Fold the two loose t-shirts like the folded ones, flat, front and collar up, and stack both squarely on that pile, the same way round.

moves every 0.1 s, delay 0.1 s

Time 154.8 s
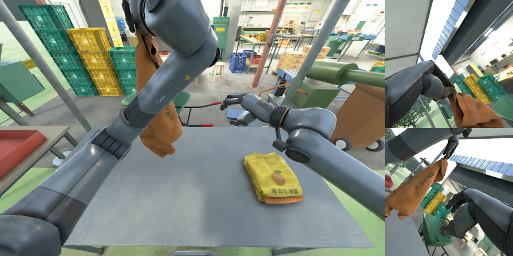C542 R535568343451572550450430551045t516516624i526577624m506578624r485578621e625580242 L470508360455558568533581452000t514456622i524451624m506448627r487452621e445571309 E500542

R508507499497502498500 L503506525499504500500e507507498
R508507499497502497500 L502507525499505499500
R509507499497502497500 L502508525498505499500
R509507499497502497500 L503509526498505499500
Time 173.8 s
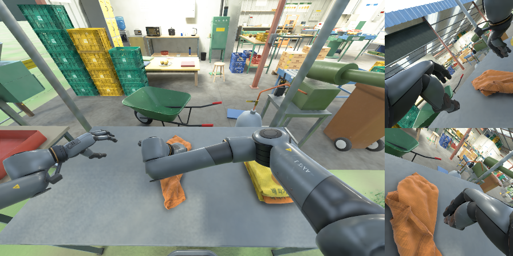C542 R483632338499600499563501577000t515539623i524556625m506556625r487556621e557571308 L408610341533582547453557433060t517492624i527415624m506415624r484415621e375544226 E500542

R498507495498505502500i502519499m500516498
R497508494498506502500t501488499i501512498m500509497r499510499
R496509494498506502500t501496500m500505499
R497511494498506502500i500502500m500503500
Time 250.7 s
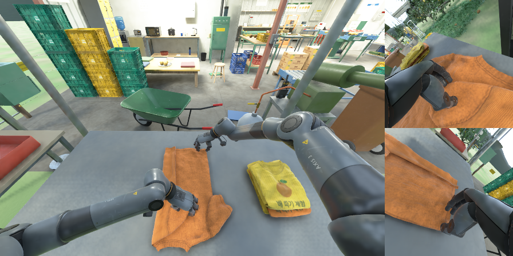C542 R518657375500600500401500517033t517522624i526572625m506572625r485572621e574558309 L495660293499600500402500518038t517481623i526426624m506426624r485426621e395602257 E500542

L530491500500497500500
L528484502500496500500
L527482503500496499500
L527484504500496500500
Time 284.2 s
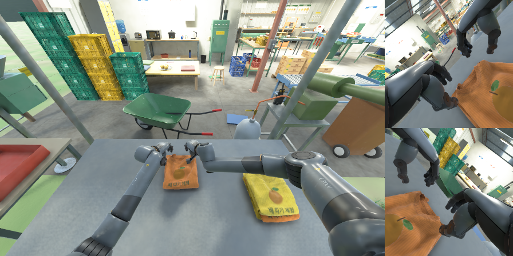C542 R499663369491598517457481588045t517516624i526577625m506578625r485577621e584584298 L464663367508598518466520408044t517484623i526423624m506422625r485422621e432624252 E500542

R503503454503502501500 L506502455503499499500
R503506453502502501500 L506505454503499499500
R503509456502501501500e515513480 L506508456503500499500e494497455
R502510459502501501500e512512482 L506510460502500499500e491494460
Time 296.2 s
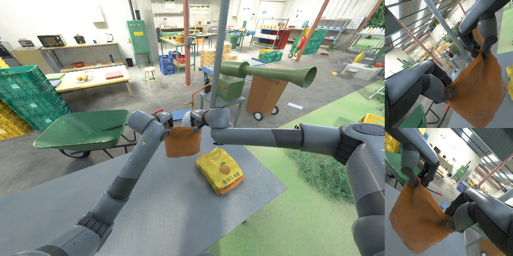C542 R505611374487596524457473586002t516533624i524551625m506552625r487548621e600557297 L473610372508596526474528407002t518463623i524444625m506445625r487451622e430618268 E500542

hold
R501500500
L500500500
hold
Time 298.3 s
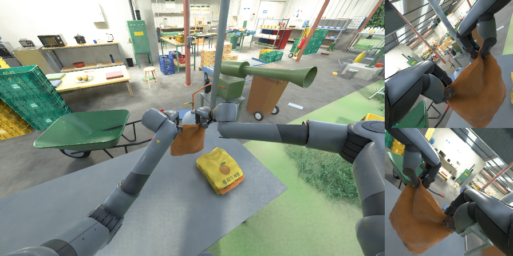C542 R512611381485596523449473582002t516533624i524551625m506552625r487548621e601554296 L481611376505596527483527405002t517463623i524444625m506445625r487451622e436617272 E500542

R516500513500494500500 L520500507500494500500e501491515
R517500514500494500500 L520500507500494500500e500489517
R519500514500494499500 L521500508500494500500e502488518
R520500513500493499500 L523499508500493500500e505486519
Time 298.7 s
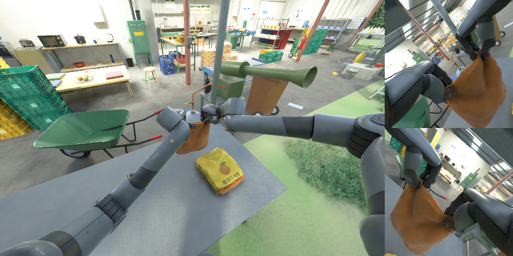C542 R519611387483596521442473577002t516533624i524551625m506552625r487548621e602549295 L490610379502596527492528404002t517463623i524444625m506445625r487451622e438613278 E500542

R521500513500493500500 L525500508500493500500e507485519
R519500511500494500500 L521500506500495500500e507487516
R516499510500496500500 L517500504500496500500e505489512
R513499508500497500500 L514500503500496500500e504490511
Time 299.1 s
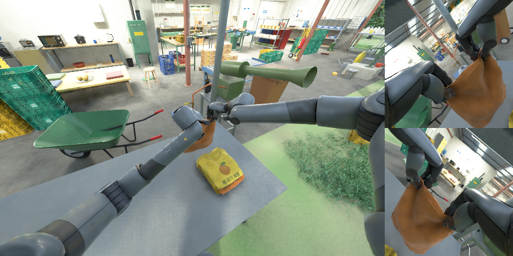C542 R528611393481596520435472571002t516533624i524551625m506552625r487548621e597536297 L499611382500596527501527404002t517463623i524444625m506445625r487451622e440607286 E500542

R512501506500496499500 L514500503500497500500e504490511
R518502509500495499500 L518501503500496500500e507489512
R523501512500493499500 L522502503500494499500e511486513
R520503509500492500500 L520504499500493499500e509487511
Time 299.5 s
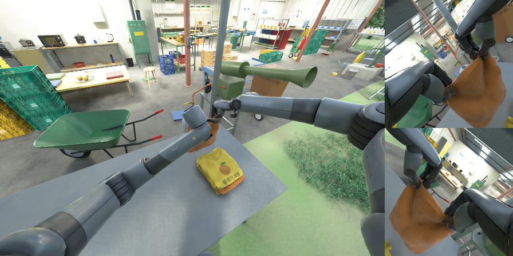C542 R535611397480596519431472567002t516533624i524551625m506552625r487548621e599543297 L507611384498596527507527404002t517463623i524444625m506445625r487451622e443602291 E500542

R513505505500493500500 L514506494501495500500e503491508
R509511496501495500500 L508512489501497500500e496496504
R508517487501498501500 L507517485501499500500e495502498
R510519483501500501500 L508519482501500500500
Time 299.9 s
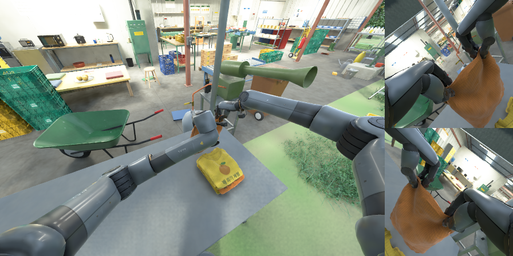C542 R540615397478596518425472560002t516533624i524551625m506552625r487548621e600552296 L513615381496596528514529405002t517463623i524444625m506445625r487451622e445598294 E500542

R511518482501500501500 L510518482501500500500
R512516482 L511516482501500500500
R511515482501500501500 L510514482501500500500
R510514482 L508513483501500501500
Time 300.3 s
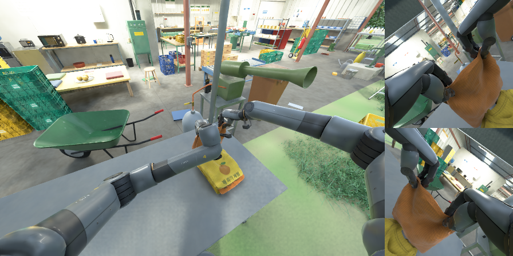C542 R545623389476595519426470560002t516533624i524551625m506552625r487548621e606555291 L517623373496595530514531406002t517463623i524444625m506445625r487451622e444602291 E500542

R509513483501500501500 L508514483501500501500
R509513484501500501500 L509513483501500500500
R510513484501500501500 L509512484502500500500
R510512485501500501500 L508512485
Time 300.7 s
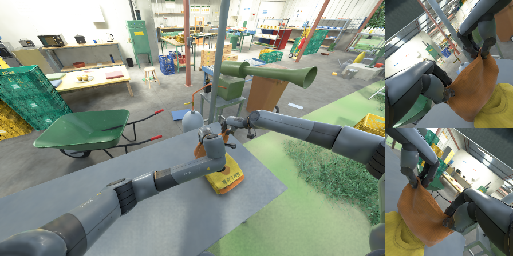C542 R549629382475595520426468559002t516533624i524551625m506552625r487548621e612557285 L521629366496595532514532406002t517463623i524444625m506445625r487451622e446606288 E500542

R509512486501500501500e508504489 L507512485501500500500e501504496
R508511486501500501500e507504490 L507511486501500500500
R507510487e507506489 L506510487501500500500
R507509488501500501500e506504491 L506509488501500500500
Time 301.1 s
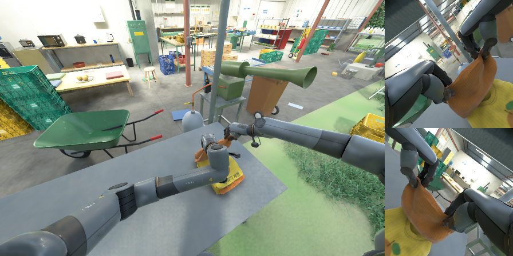C542 R553635375473594522427466559002t516533624i524551625m506552625r487548621e616560279 L525634359495594535514535407002t517463623i524444625m506445625r487451622e447609285 E500542

R507509489 L506508489
R505505493 L504505492
R502501497
hold
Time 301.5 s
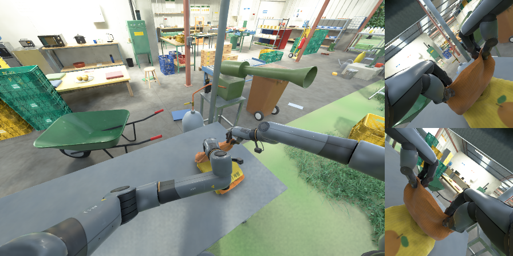C542 R555637372472593522427464559002t516533624i524551625m506552625r487548621e618560277 L527636356495594535514535407002t517463623i524444625m506445625r487451622e447610284 E500542

L499500500
R500500500
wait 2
L500500500501500500500
hold
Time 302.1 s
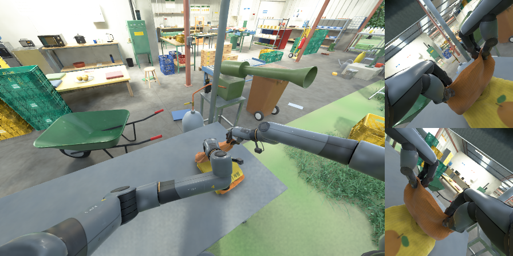C542 R555637372472594522427465559002t516533624i524551625m506552625r487548621e618560276 L527636356495594535514535407002t517463623i524444625m506445625r487451622e448610283 E500542

hold
L499499500
hold
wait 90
R503504495501499501500 L502504495
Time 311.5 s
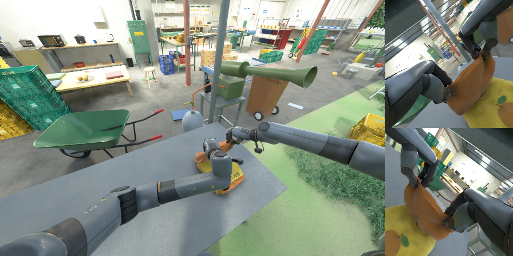C542 R555637372472594522427465559002t516533624i524551625m506552625r487548621e618560276 L527636356495593536514536408002t517463623i524444625m506445625r487451622e448610283 E500542

R506508490 L505509490
R508511487501500501500 L507511486501500501500
R509512486 L508512485502500501500
R509514485501500501500 L509514484
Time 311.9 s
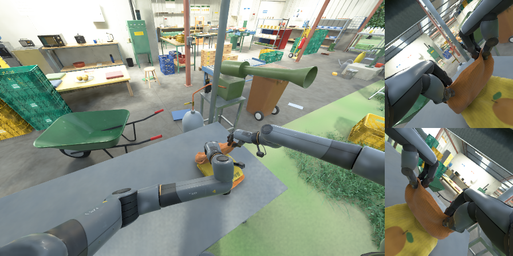C542 R557640368471593523428463558002t516533624i524551625m506552625r487548621e620563273 L528639353495593536513537408002t517463623i524444625m506445625r487451622e449611282 E500542

R509515485 L509515484501500500500
R509517484501500501500 L508516483502500500500
R510517483501500502500 L509517483
R510517483501500502500 L509517483502500500500e507503494
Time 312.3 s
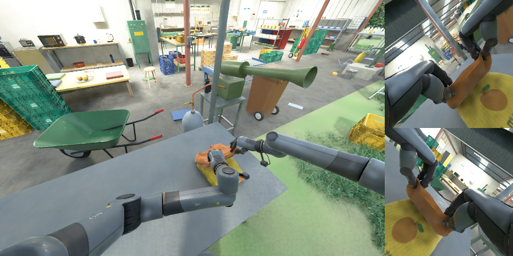C542 R560647362470592524428461558002t516533624i524551625m506552625r487548621e622567267 L532646346494592539513539409002t517463623i524444625m506445625r487451622e451613278 E500542

R510517483 L510518482e507502494
R510518484501500501500e502517481 L509518482501500500500
R510518484502500502500e501520481 L508518483501500500500
R509518484e500517483 L509517484502500500500
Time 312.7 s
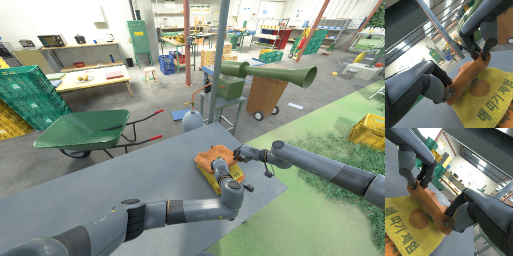C542 R565655355468591526429459557002t516533624i524551625m506552625r487548621e623574260 L537654339494591541513541410002t517463623i524444625m506445625r487451622e455615275 E500542

R509517486501500501500e498518486 L509517485
R508517487501499501500e497518484 L507517486501500500500
R507516488501500501500 L506516488501500500500e507500498
R506514490501500501500 L505514489501500500500e507496504
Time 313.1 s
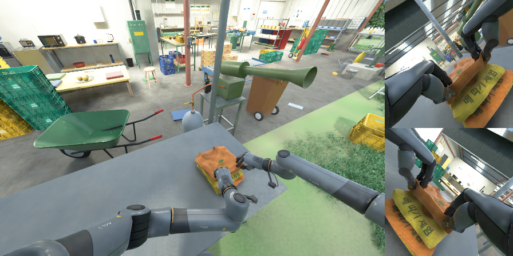C542 R568663348466590527430456556002t516533624i524551625m506552626r487548621e623582252 L540662332494590543513544411002t517463623i524444625m506445625r487451622e458617272 E500542

R505512492 L504512492501500500500e506495506
R503508496500500501500 L502507495e504497504
L501502498
L500500499500500500500
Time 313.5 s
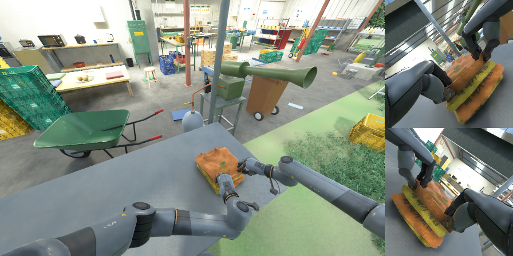C542 R570668345464589528431455556002t516534624i524551625m506552626r487548621e621586249 L542667329494589545513545412002t517463623i524444625m506445625r487451622e461615273 E500542

hold
hold
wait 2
R501500498 L500500498
R502500496 L501501497e501498503
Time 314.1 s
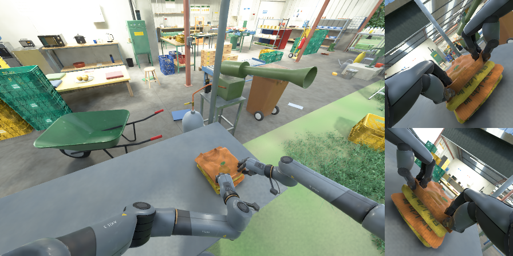C542 R570668345464589528431455556002t516534624i524551625m506552626r487548621e621586249 L542667329494589545513545412002t517463623i524444625m506445625r487451622e461615273 E500542

hold
hold
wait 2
R500500499t506541480i498475487m500487493r500501500 L500499498t505463480i498524488m500514493r500501499
R501499498t503525490i499489495m500498497r499509501e499503495 L501499497t503479490i499511494m500503496r499492500e501497505
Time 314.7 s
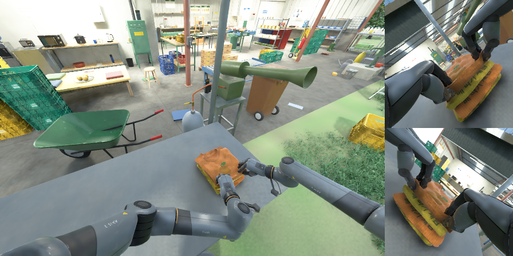C542 R571668344464589528431455556002t516534624i524551625m506552626r487548621e622586248 L543667328494589545513545412002t517463623i524444625m506445625r487451622e462615274 E500542

R502498497t501498499i501512500m500515499r498522501e499504493 L502499497t500506499i501490499m500487499r498476502e501495507
R502498497t501482500i502525499m500521500r498525500e500503494 L501498497t500521501i502483500m500478500r498477500e501496506
R501499497t501478500i502525498m500518499 L501498497t500525501i502479499m500480500r498483499
R501499498t500481500i502520498m500515499r499510499 L501498497t500521501i502483500r499492498
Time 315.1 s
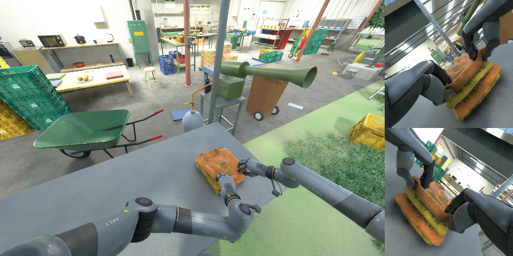C542 R571667343464589528431455556015t517532623i525562625m506564625r486566622e622587246 L543667327494589545513545412015t517467622i525436625m506434625r486432623e462613276 E500542

R501499497t500493500i501507500m500507500r500505499 L501498497t500508500i501493500m500496500r499494499
R501499497t500499500i500500501m500503500 L501499498t500501500i500499500
R501498497r500502500 L502499498t500498500i500502500m500501500
R501498498t500501500 L502499497
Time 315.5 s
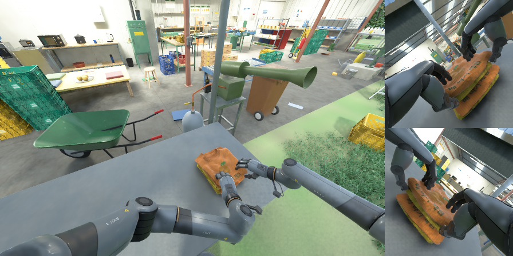C542 R572667342465589528431455556048t517515624i527579625m506578625r485577621e622587245 L544666326494589545513545412048t517486624i526421625m506422625r485423621e462613276 E500542

R501499498t500501500 L501498497
R501499498 L500498497
R501498497 L500499498
R501498497 L501499498
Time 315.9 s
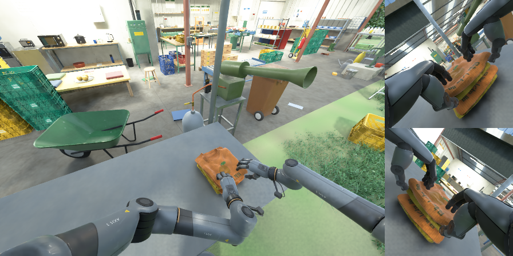C542 R572666341464589528431455556045t517516624i526578625m506578624r485578621e622586244 L544665325494589545513545412045t517484623i526422625m506422625r485422621e463613276 E500542

R501499497 L502498497
R501498497 L502497496
R503496494 L505492489
R504493491 L509486483500501500500
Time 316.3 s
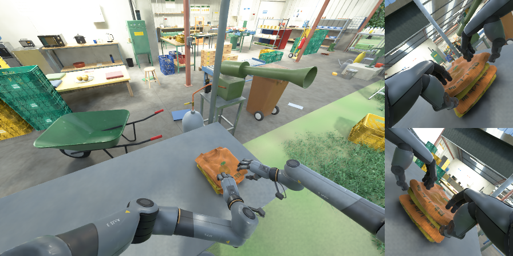C542 R573666339464589528431455556045t517516624i526578625m506578624r485578621e623585243 L545665323494589545513545412045t517484623i526422625m506422625r485422621e463613275 E500542

R505490489 L507483486500503500500
R506489489e504493486 L502482493500507500500
R506488490500501499500e504492486 L497483500500510500500
R506487491499503499500 L494484504500513500500
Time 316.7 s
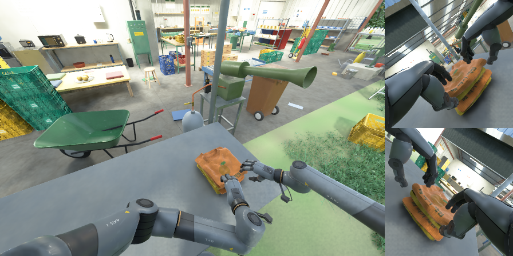C542 R575662335465589528431455556045t517516624i526578625m506578624r485578621e625582238 L548658318496589545508545411045t517484623i526422625m506423625r485422621e462613276 E500542

R508484494498505499500 L493485506500515500500
R511483495498506498500e506481489 L493488506500515500500
R513482497498506498500 L494493506500516500500
R515482498498506498500 L495497507501516500500
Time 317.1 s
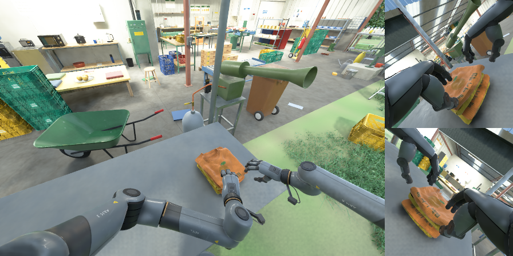C542 R580655332469591529434457562045t517516624i526578625m506578624r485578621e628574233 L546651320506589545489545411045t517484623i526422625m506423625r485422621e450610283 E500542

R516482499498506498500 L496500509501516500500
R516484498498506498500e503479492 L497501511500516500500
R514485497498507498500e502479492 L498501512500517499500
R513486496497507498500e502477493 L499501512500517499500
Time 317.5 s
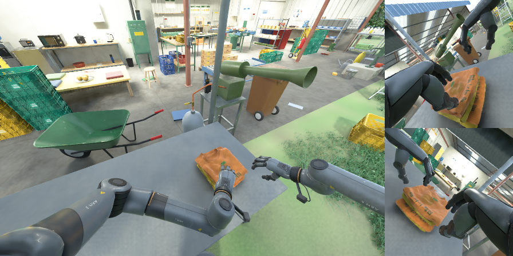C542 R587647331474592529439461569045t517516624i526578625m506578624r485578621e629564230 L544651324516589543468546417045t517484623i526422625m506423625r485422621e439605288 E500542

R512488495497507498500e501477496 L500501513500516500500
R511489495497507498500e500474499 L502501514500515500500
R510490495497506498500e499473499 L502501515500515499500
R510491495497506498500e498475499 L502501515500514499500
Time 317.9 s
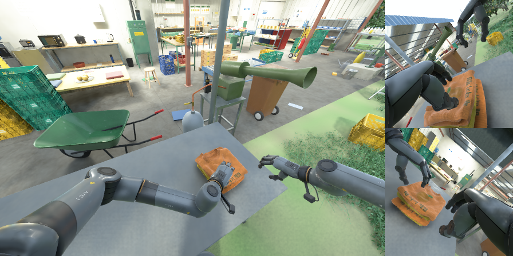C542 R593641329481594527446467578045t517516624i526578625m506578624r485578621e630551228 L545652330528589537447546429045t517484623i526422625m506423625r485422621e431596295 E500542

R509492495497506498500e498478500 L502501515500513500500
R507493495497506498500e497477503 L503501514500512500500
R507494495497505498500e497480503 L503502513500511499500
R505496496498504498500 L503503512500510499500
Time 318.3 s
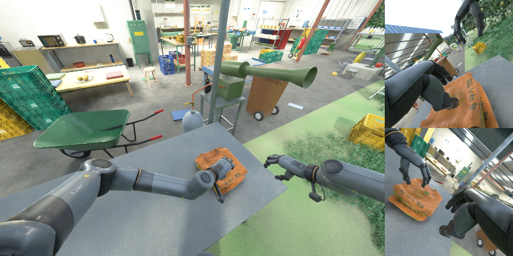C542 R597638327486596525452472583045t517516624i526578625m506578624r485578621e629543228 L547652336534588532435547440045t517484623i526422625m506423625r485422621e430592297 E500542

R502497498499502499500 L502501507
L501500502
L500500500500500500500
hold
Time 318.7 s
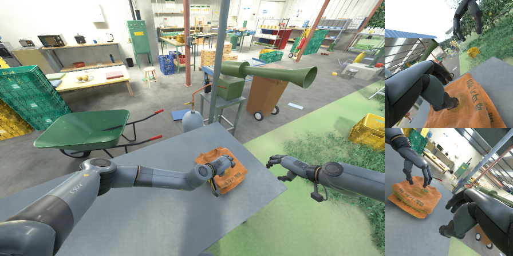C542 R598637325488597523455474585045t517516624i526578625m506578624r485578621e628539229 L548653339537588529431547446045t517484623i526422625m506423625r485422621e430592297 E500542

hold
Lt515495501i501489500m500495501
Lt541472494i503468495m500480502r499489501
Lt553450478i506447482m500456498r497466498
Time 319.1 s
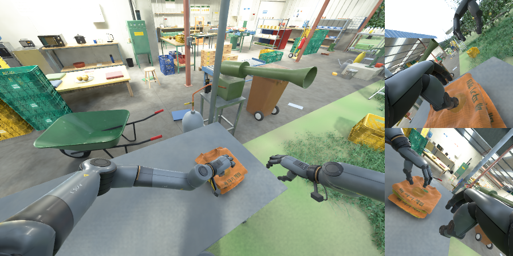C542 R598637326488597523455474585045t517516624i526578625m506578624r485578621e628539229 L548653339537588529430547446046t520484624i526421625m506422625r485422621e430592297 E500542

Lt538434461i505451477m500441485r495448487
Lt499433455i503471482m500450480r495448476
R500500500 Lt486456469i501488490m500472483
Lt484479486i501493493m500489491
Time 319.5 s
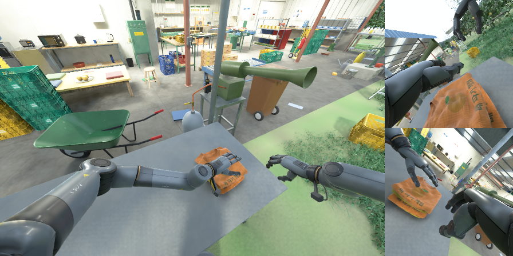C542 R598637326488597523455474585045t517516624i526578625m506578624r485578621e628539229 L547653339537588529430547446031t571408582i532364604m506358612r479366606e430592297 E500542

Lt492495497i501494493m500492492r499494494
L501501499t497498499
L502506499500501500500t500499499
L504513500500502500500t500499499
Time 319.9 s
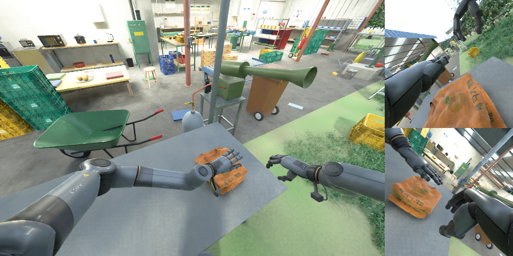C542 R599637326488597523455474585045t517516624i526578625m506578624r485578621e628539229 L548653339537588529430547446028t558397574i533358597m506348602r478356597e430593296 E500542

L505518501500502500500
L506519500500502500500t500500501
L506521500500503500500t499500500
L506522500500503500500
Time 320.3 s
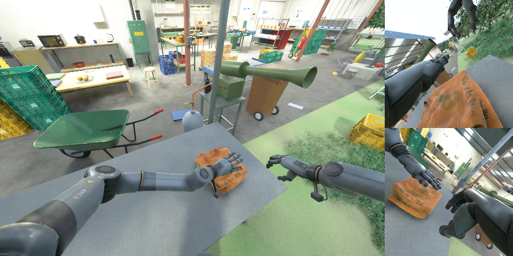C542 R599637326488597523455474585045t517516624i526578625m506578624r485578621e628539229 L550660339538588528429547448028t559397574i533357596m506347602r478356597e433598293 E500542

L504523500500503500500t497499500e512524480
L504523501500503499500t495498500i500501501e514528473
L504523501500502500500t498499500i500500501e519535461
L502524501t501500500e528539447
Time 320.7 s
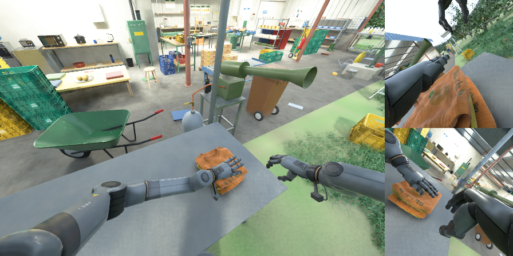C542 R599637326488597523455474585045t517516624i526578625m506578624r485578621e628539229 L552669339540588526427548452028t557396574i533358596m506347602r478356597e439609284 E500542

L500523500e533531448
L497525500500500501500e533519459
L500518500t501500500e528509474
L500515501e520503486
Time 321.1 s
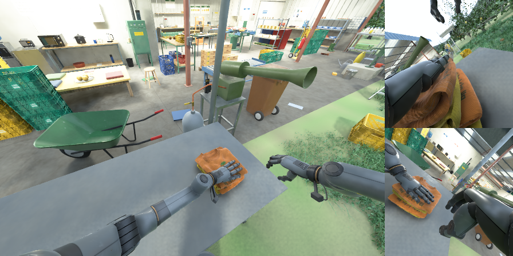C542 R598637326488597523455474585045t517516624i526578625m506578624r485578621e628539229 L553680340540588525426547452028t559397574i533357597m506347602r478356597e452621264 E500542

L500509501e511501494
L500503501e504500498
Lt498500500e501500500
hold
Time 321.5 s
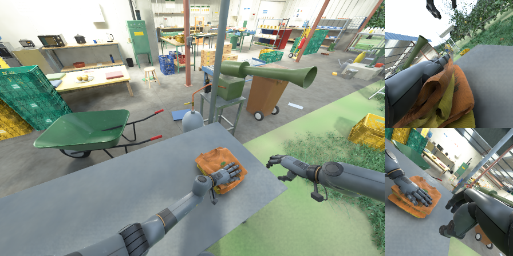C542 R598637326488597523455474585045t517516624i526578625m506578624r485578621e628539229 L553685340539588525426547452029t560397574i533357597m506347602r478356597e457622260 E500542

Lt498499500i500499499
Lt498499500
Lt497498500
Lt501500500i500499499e495499504
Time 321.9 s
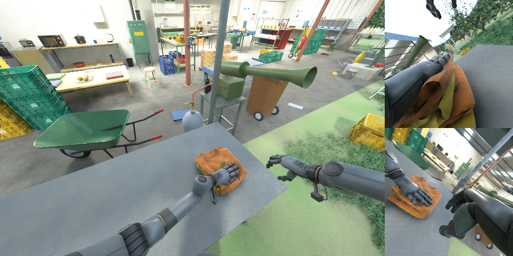C542 R598637326488597523455474585045t517516624i526578625m506578624r485578621e628539229 L553684340539588525426547452029t560397574i533356596m506347602r478356597e458622260 E500542

L500499500t499500500e493499507
Le493499506
Le494499505
Le496499503
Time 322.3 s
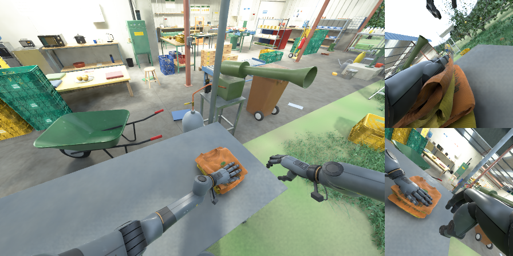C542 R599637326488597523455474585045t517516624i526578625m506578624r485578621e628539229 L553684340539588525426547452029t558397574i534356595m506347602r478356597e455621263 E500542

Le496499502
hold
Le498499500
L500501500e499500499
